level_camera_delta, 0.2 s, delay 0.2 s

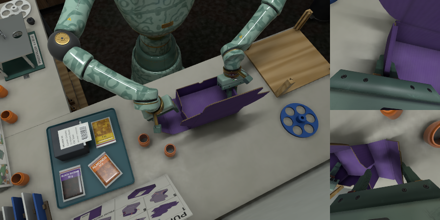R 12 835 345, 32 94 14, -88 34 -32, 80. L 297 885 446, 18 88 -44, -94 2 -34, 9. Camera 907, 1 92 40, 100 -1 0

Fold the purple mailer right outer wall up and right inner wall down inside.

R544453514502500496499 L503509499498499494491
